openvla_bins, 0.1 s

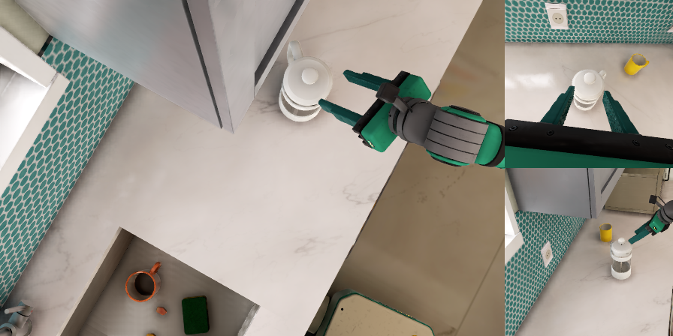R 158 -141 1030, -49 -34 80, 65 -76 8, 60. Camera 1270, 0 -10 -99

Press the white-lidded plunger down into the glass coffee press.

130 130 127 128 128 128 120
